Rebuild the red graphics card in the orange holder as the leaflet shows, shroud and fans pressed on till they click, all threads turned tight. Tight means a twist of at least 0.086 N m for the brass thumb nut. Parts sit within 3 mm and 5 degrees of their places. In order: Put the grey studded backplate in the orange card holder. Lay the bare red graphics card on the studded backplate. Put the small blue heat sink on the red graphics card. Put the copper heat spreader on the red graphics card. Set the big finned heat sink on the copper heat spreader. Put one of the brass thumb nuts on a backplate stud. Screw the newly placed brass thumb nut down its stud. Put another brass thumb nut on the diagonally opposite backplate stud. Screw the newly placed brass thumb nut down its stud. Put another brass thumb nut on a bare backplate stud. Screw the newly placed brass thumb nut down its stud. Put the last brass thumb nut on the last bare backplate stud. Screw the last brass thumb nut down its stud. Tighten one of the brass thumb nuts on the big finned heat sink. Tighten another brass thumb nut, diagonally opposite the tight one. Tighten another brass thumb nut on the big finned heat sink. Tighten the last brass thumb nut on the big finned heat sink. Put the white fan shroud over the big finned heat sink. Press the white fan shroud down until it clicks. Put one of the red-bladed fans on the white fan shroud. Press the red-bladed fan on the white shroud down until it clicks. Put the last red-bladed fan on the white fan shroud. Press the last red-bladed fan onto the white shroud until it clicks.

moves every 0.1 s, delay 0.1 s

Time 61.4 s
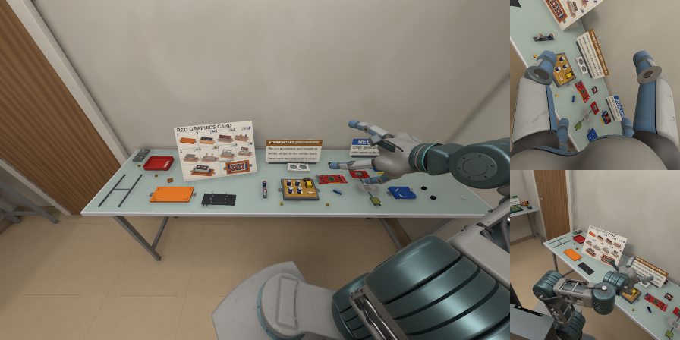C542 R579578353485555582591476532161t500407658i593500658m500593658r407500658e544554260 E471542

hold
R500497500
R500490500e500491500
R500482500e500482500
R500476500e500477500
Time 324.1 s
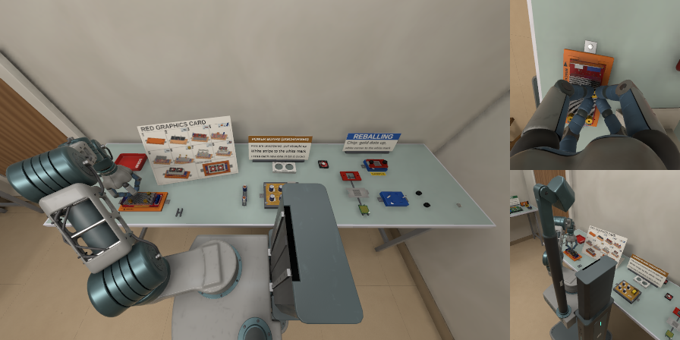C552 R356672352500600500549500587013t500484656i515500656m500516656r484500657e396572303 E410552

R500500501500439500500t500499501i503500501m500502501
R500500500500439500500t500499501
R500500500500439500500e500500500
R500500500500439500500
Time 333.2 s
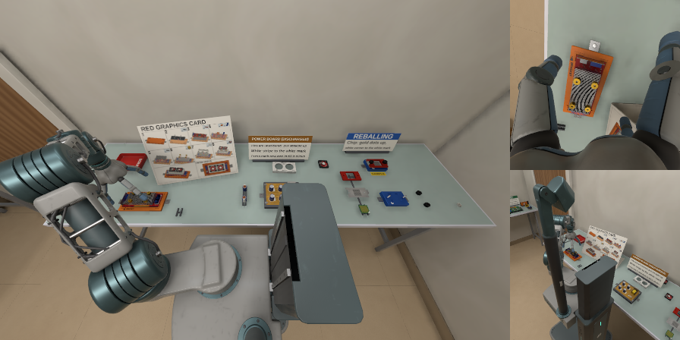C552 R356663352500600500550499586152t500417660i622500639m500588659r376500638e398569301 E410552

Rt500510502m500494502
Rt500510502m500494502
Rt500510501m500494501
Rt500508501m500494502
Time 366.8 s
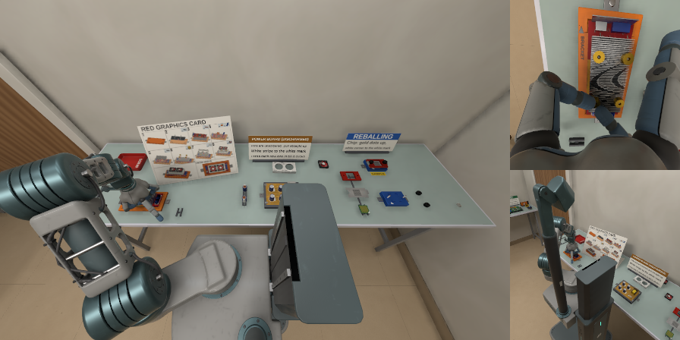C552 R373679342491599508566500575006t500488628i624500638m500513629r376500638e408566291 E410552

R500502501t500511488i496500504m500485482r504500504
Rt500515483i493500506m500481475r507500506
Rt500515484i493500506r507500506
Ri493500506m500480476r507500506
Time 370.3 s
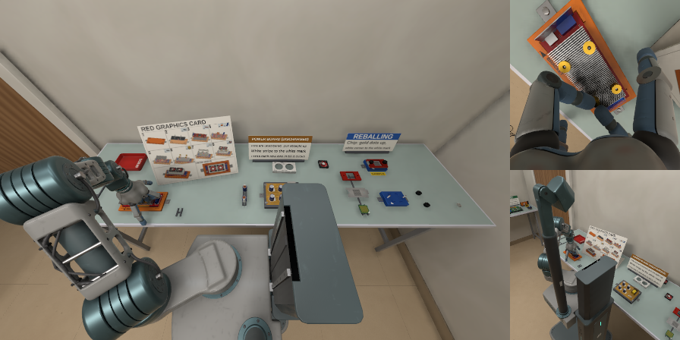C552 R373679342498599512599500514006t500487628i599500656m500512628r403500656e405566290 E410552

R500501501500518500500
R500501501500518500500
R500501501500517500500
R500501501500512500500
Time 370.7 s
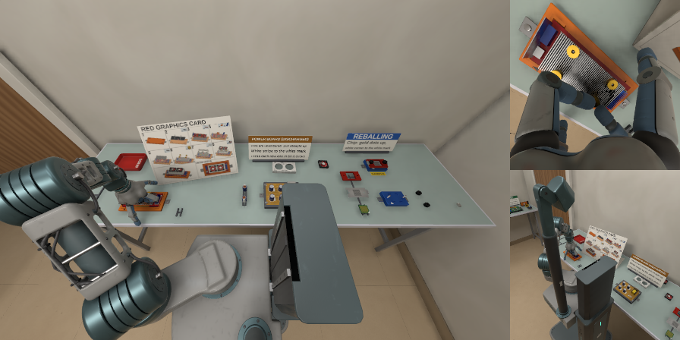C552 R373679342501599512599500489006t500487628i599500656m500512628r403500656e404567290 E410552

hold
hold
hold
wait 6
R500501501500506500500
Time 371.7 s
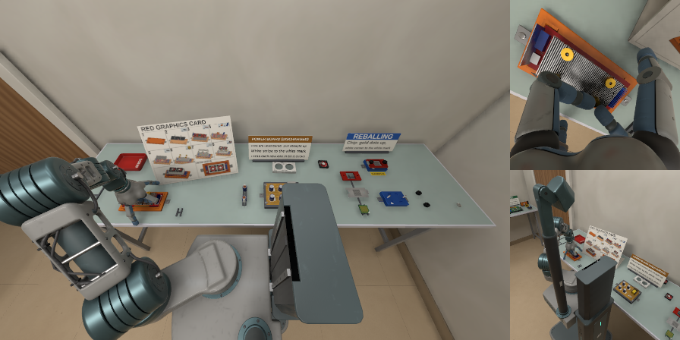C552 R373679342502599512598500482006t500487628i599500656m500512628r403500656e403567290 E410552

R500501501500512500500
R500501501500515500500
R500501501500516500500
R500501501500516500500
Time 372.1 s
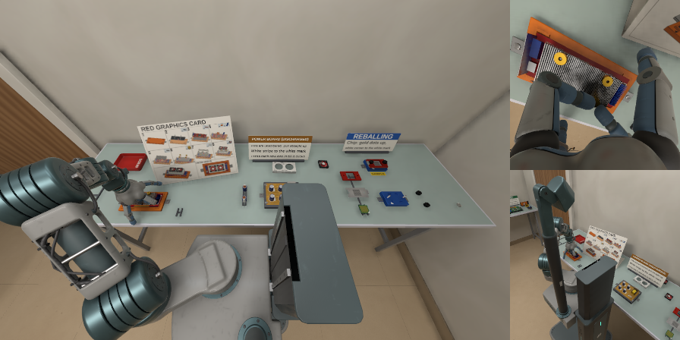C552 R373679342504599511594500467006t500487628i599500656m500512628r403500656e403567290 E410552

R500501501500516500500
R500501501500516500500
R500501501500515500500
R500501501500510500500
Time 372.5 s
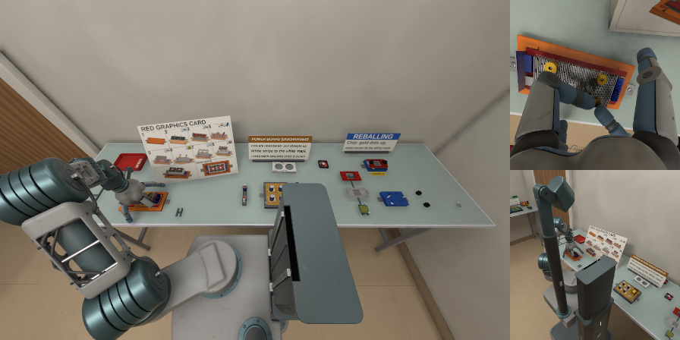C552 R373679342506599510585500447006t500487628i599500656m500512628r403500656e402568290 E410552

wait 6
Ri501500499m500480475
hold
hold
Rt500508493i499500500m500488488
Rt500500501i499500501m500500501
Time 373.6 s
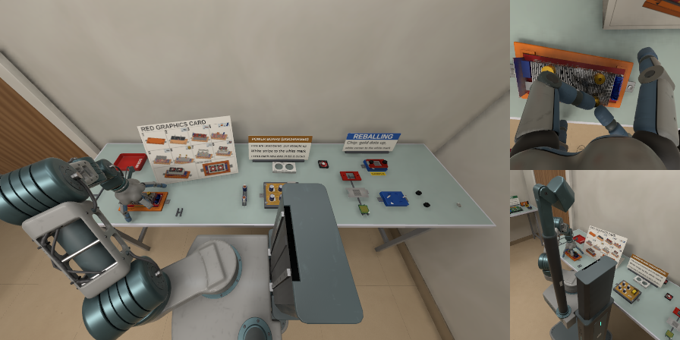C552 R373679342507599510582500442006t500487628i600500655m500512628r403500656e401568290 E410552

Rt500498500m500502500
Rt500495500m500505500
Rt500492500i507500496m500509500r492500496
Rt500495500i514500492m500507500r485500491
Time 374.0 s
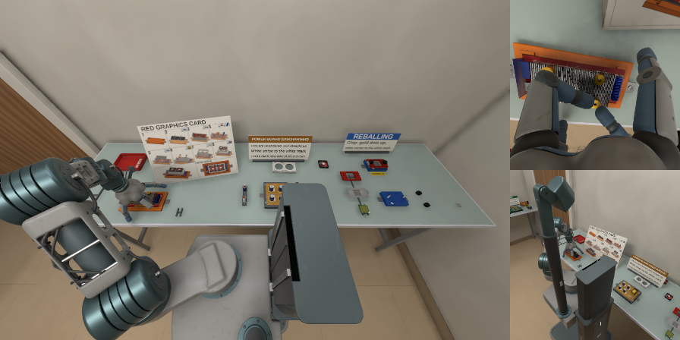C552 R373679342507599510581500442012t500484628i599500656m500515628r403500656e401568290 E410552

Ri515500491r485500491
Ri513500491m500501499r486500490
Ri508500494r488500492
Ri506500495r491500493
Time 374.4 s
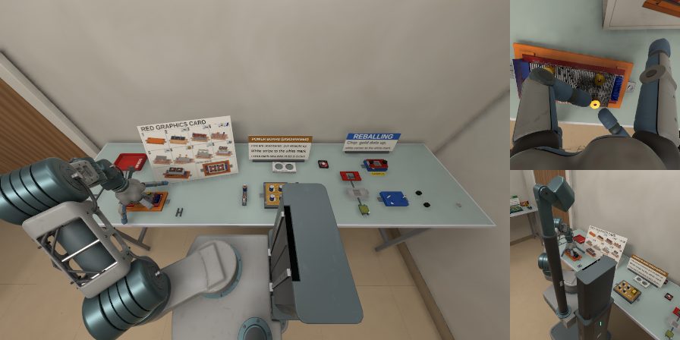C552 R373679342507599510581500442021t500480628i615500646m500520628r386500646e401568291 E410552

R500500500500496500500i506500495r493500495
R500500500499490500500i506500495r496500496
R501500500499481500500i505500495
R501500501498470500500r498500498
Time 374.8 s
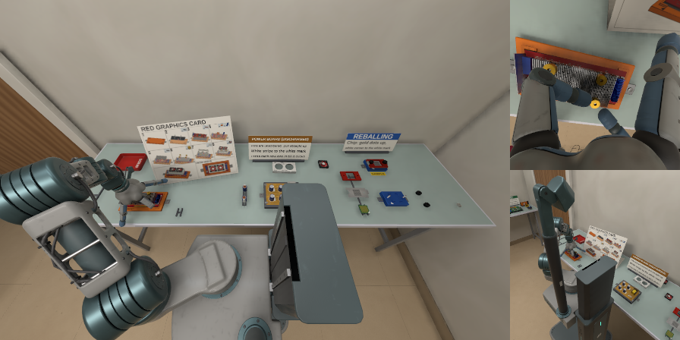C552 R373679342506599510587500450021t500480628i621500641m500520627r377500639e402568291 E410552

R500499500498461501500
R500500500498456501500e508498500
R500500500499454501500
R500500500500453501500
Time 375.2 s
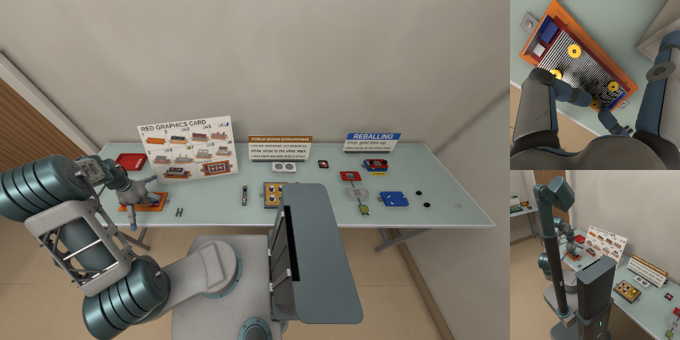C552 R373679342500600509600500505021t500480628i624500638m500520627r376500638e404567291 E410552

R500500501501455501500
R500500500502459501500
R500500499502467501500
R500500500501477501500
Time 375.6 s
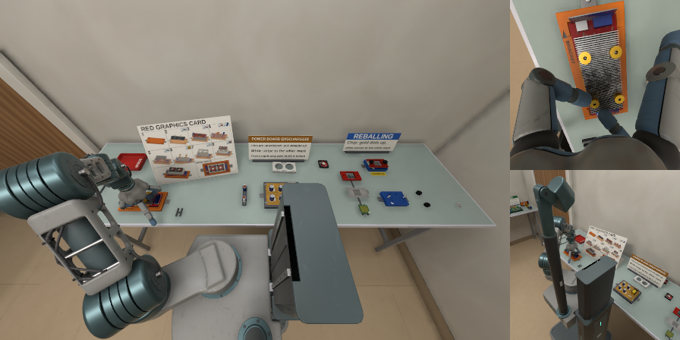C552 R373679342493599509578500562021t500480628i624500638m500520627r376500638e406565292 E410552

R500500501501487501500
R501500501500494500500
hold
hold
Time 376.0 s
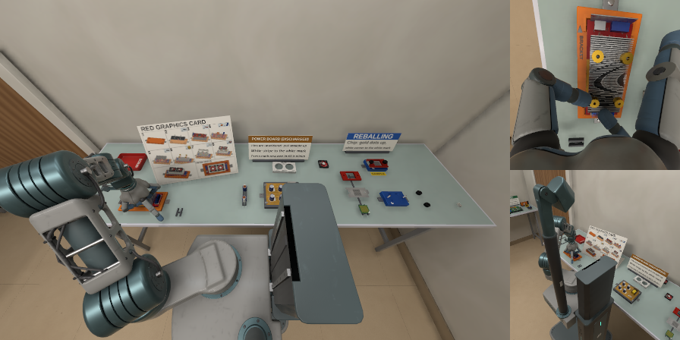C552 R373679342491599508566500575021t500480628i624500638m500520627r376500638e407565292 E410552

hold
Rt500505499m500495500
hold
Rt500505500m500495500
Rt500505500m500495500
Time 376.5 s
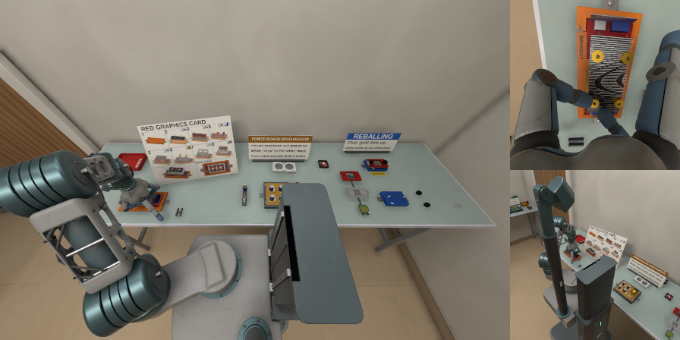C552 R373679342491599508566500575015t500484627i624500638m500517627r376500638e407565292 E410552

Rt500505500m500495500
R500500500t500500499m500495500
Rt500499499m500498500
Rt500506494i499500501m500492492r502500501
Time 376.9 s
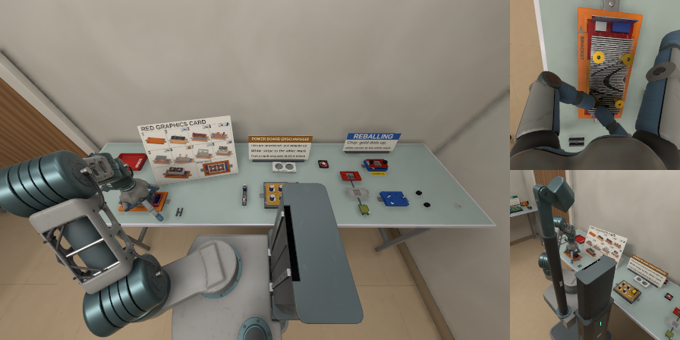C552 R373678342491599508566500575007t500487628i624500638m500513628r376500638e407565292 E410552

Rt500512489i496500504m500486484r504500504
Rt500516485i493500506m500481477r507500506
Rt500515485i493500506r507500505
Ri493500506r507500505
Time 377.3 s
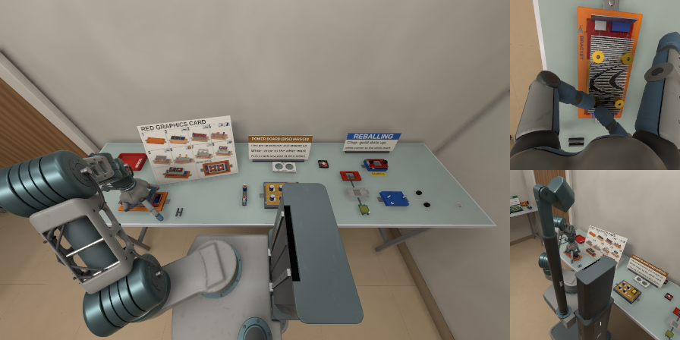C552 R373679342491599508566500575007t500486628i621500641m500512628r380500641e407565292 E410552

Ri493500505m500481476r507500505
Ri493500505r507500505
Rr507500505
Ri494500504r507500505
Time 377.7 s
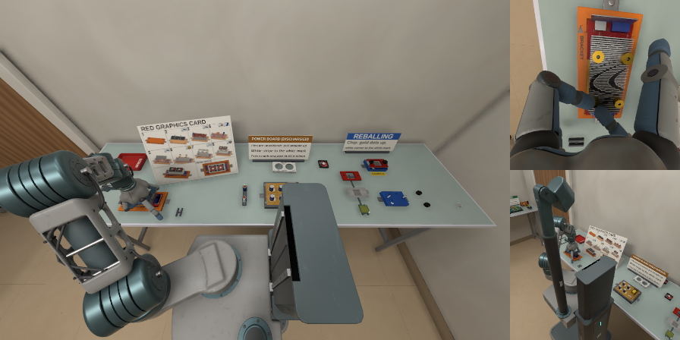C552 R373679342491599508566500575007t500487628i612500648m500512628r388500648e407565292 E410552

Ri494500503r507500504
Rr507500504
Ri496500502
Ri494500503r505500502
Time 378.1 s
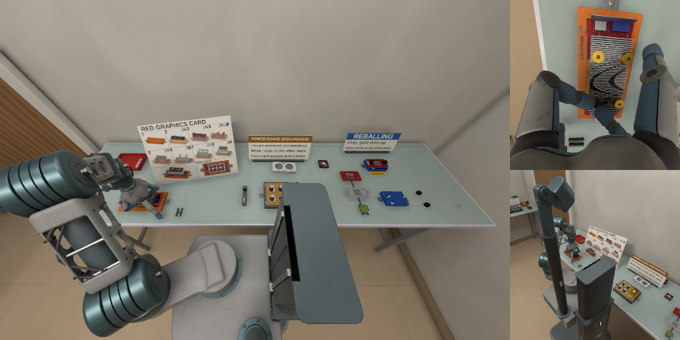C552 R373679342491599508566500575007t500487628i605500652m500512628r396500653e407565292 E410552

Ri493500503r504500502
hold
hold
hold
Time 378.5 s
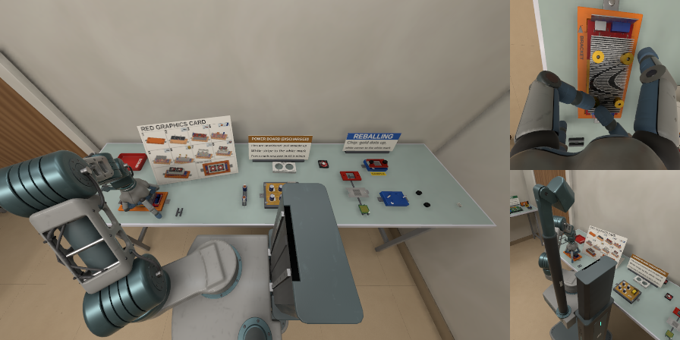C552 R373679342491599508566500575007t500487628i598500655m500512628r402500656e407565292 E410552

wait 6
R500500500500509500500
R500500500500517500500
R500500500500520500500
R500500500500520500500
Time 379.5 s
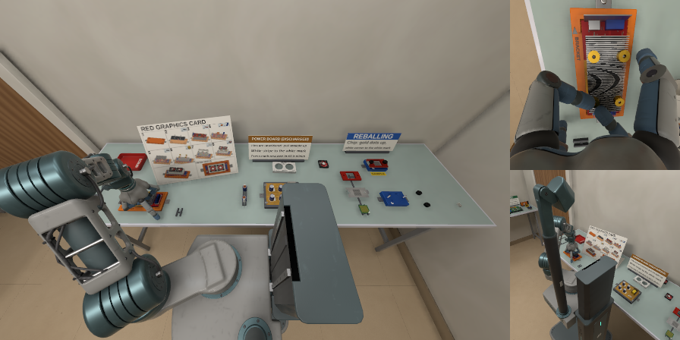C552 R373679342492599509574500567007t500487628i597500655m500512628r402500656e407565292 E410552

R500500500500520500500
R500500500500520500500
R500500500500520500500
R500500500500519500500
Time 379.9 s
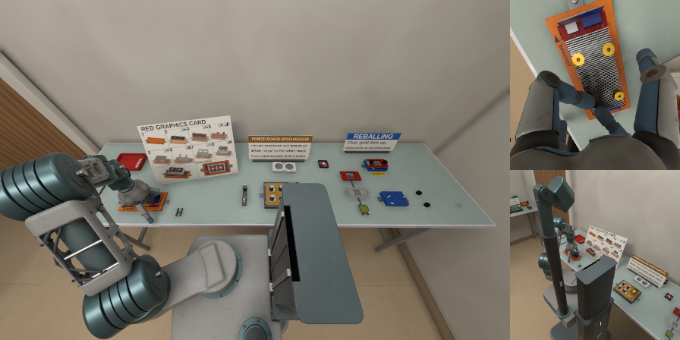C552 R373679342495599511590500543007t500487628i597500655m500512628r402500656e406565291 E410552

R500500501500512500500
hold
hold
Rt500511490m500484482r501500500
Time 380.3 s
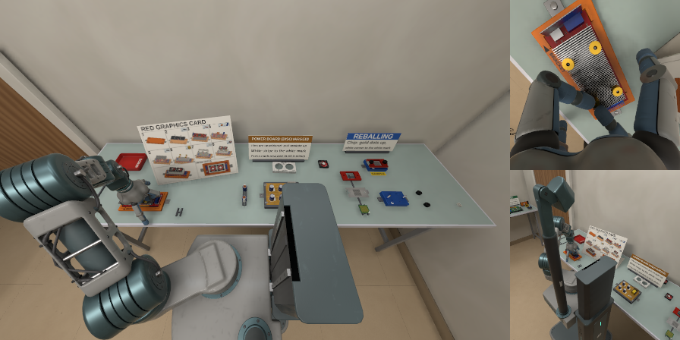C552 R373679342497599511596500527007t500487628i597500655m500512628r402500656e405565291 E410552

Rt500504497m500494495
Rt500499500m500501500r499500500
Rt500497500m500504500r499500500
Rt500494500m500506500
Rt500494500i512500494m500508500r488500493
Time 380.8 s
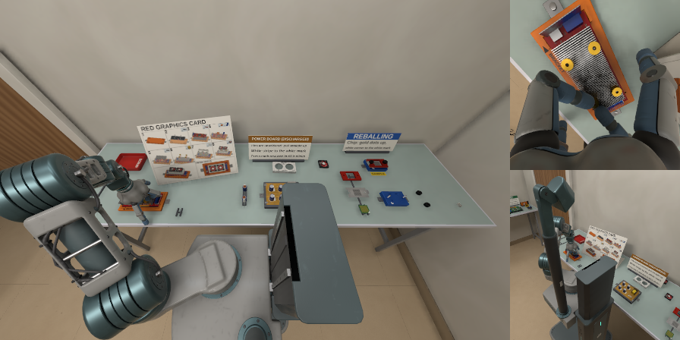C552 R373679342497599512596500527010t500485628i597500655m500514628r401500656e405565291 E410552

Ri515500492m500505500r485500491
Ri518500489r485500491
Ri514500490r486500490
Ri511500491r489500491
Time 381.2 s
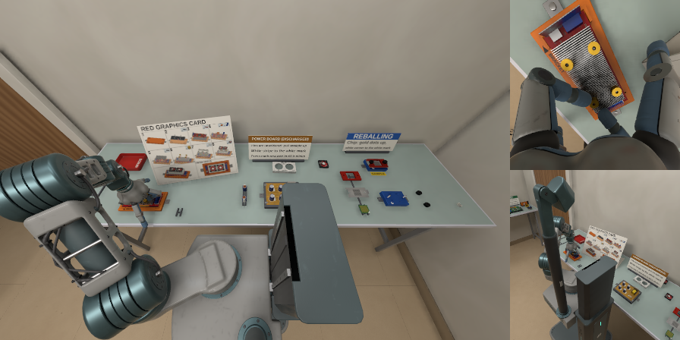C552 R373679342497599511596500527021t500480628i613500647m500520628r387500647e405565291 E410552

R500498500i508500493
R499491501500499500500i505500496r495500495
R498483504500495499500
R494478516499480498500
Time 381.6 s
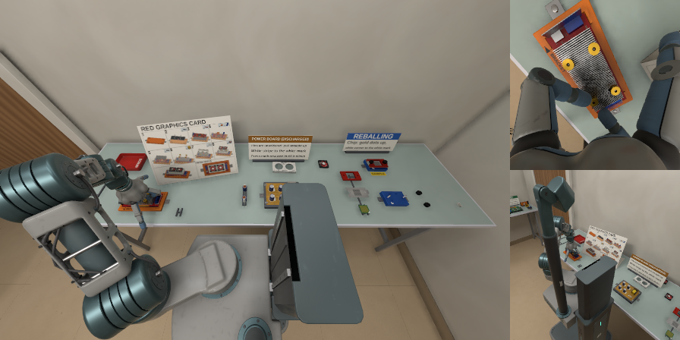C552 R373676343497599512596500528021t500480628i623500639m500520628r377500639e406565290 E410552

R489477529499465496500i501500499e496505515
R485478538498456495500
R483480535498452495500
R483487527497449495500
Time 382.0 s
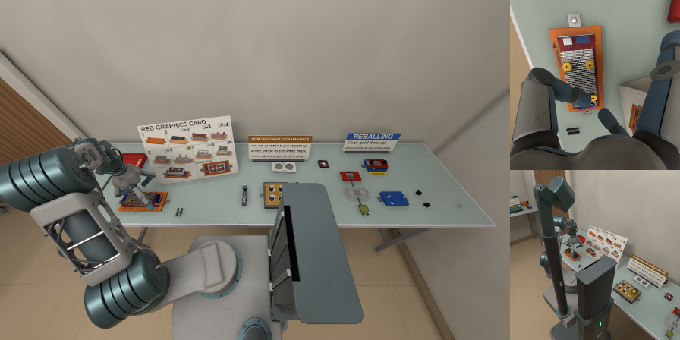C552 R368667354498600508570496572021t500480628i624500638m500520628r376500638e404566295 E410552

R482497515497448496500
R480511498497449497500
R479522484497452498500
R483527479498460499500
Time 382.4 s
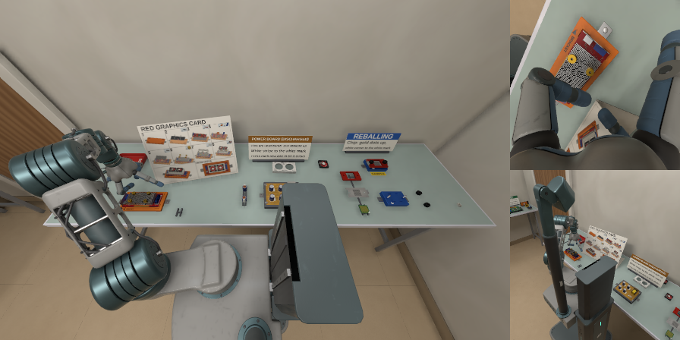C552 R360668358500600502503498600021t500480628i624500638m500520628r376500638e399569304 E410552

R487526483498471500500
R493521490499484500500
R498515497
R500507499
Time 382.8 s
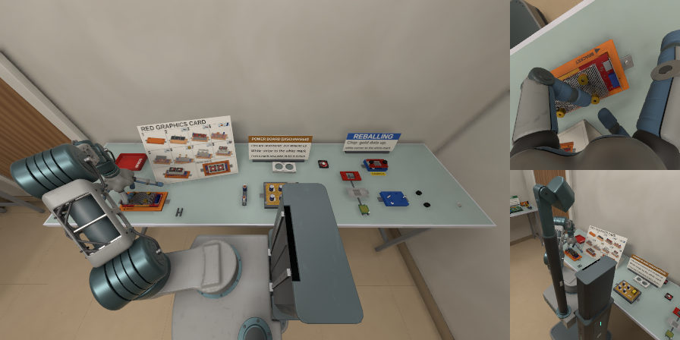C552 R356678352500600500467500594021t500480628i624500638m500520628r376500638e395573305 E410552

R501502500
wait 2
R500500500
Rt500505500m500495500
hold
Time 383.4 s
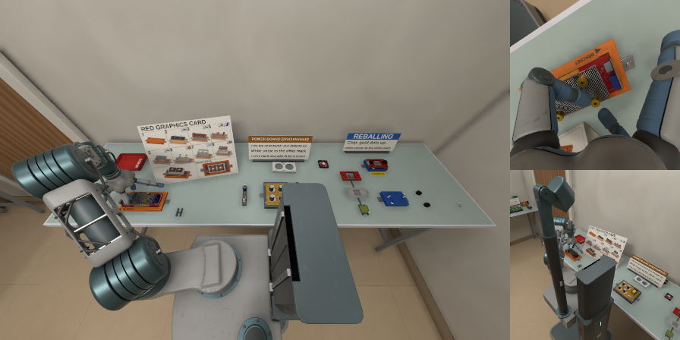C552 R356679352500600500468500595021t500480628i624500638m500520628r376500638e394574305 E410552

Rt500505500m500495500
Rt500505500m500495500
Rt500505500m500495500
Rt500505500m500495500
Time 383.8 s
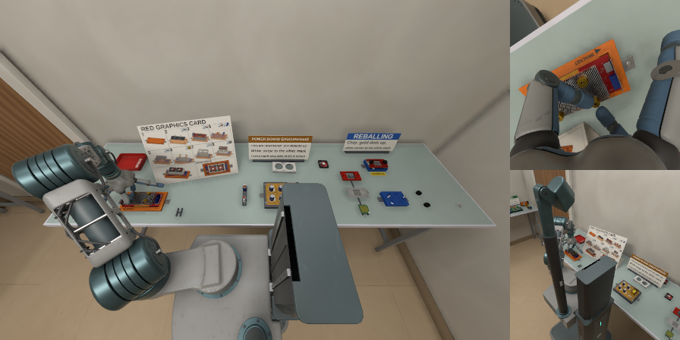C552 R356679352500600500468500595010t500486628i624500638m500514628r376500638e394574305 E410552

Rt500500499m500495499
Rt500503496i499500501m500495495
Rt500509490i496500503m500487486r503500503
Rt500514485i494500505m500482478r506500505
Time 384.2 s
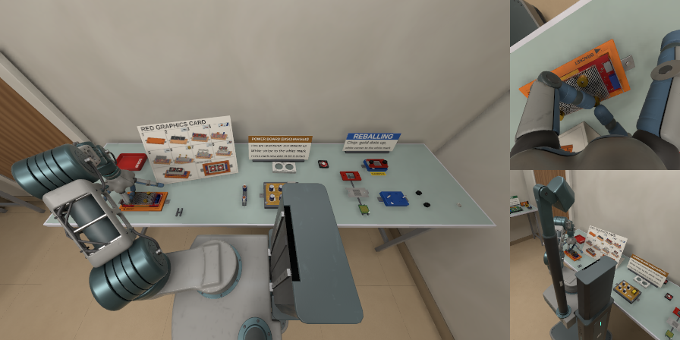C552 R356679352500600500468500595006t500487629i624500638m500511629r376500638e394574305 E410552

Rt500515484i493500505m500480475r507500506
Ri493500505r507500505
Ri493500505r507500505
Ri494500504r507500505
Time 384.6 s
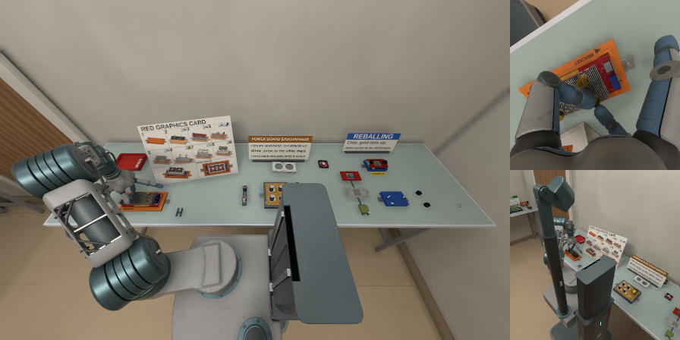C552 R356679352500600500468500595006t500487628i617500643m500512628r383500644e394574305 E410552

Ri495500504r507500505
Ri495500503r507500505
Ri495500503r507500504
Ri495500504r507500504
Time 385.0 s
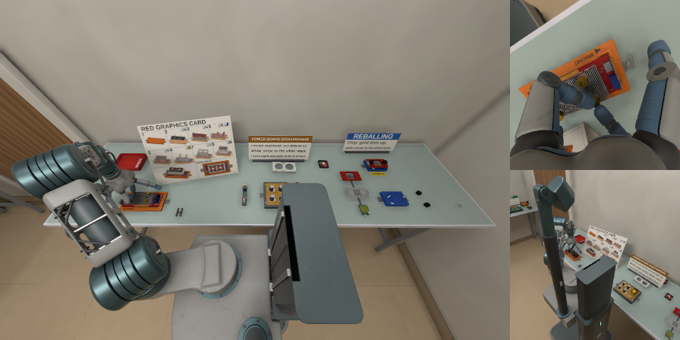C552 R356679352500600500468500595006t500487628i610500648m500512628r391500650e394574305 E410552

hold
Ri496500503r506500503
Ri492500504
hold
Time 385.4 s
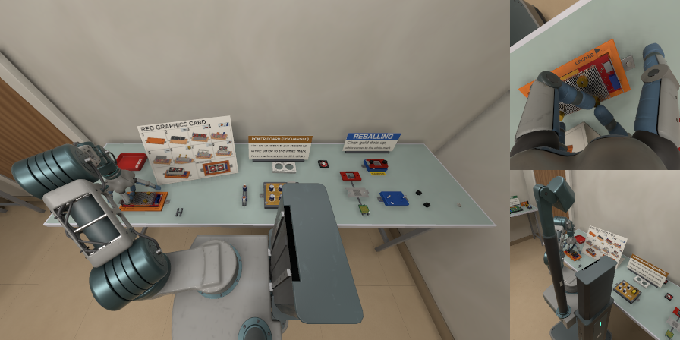C552 R356679352500600500468500595006t500487628i606500652m500512628r398500654e394574305 E410552

Ri494500503r503500501
hold
hold
hold
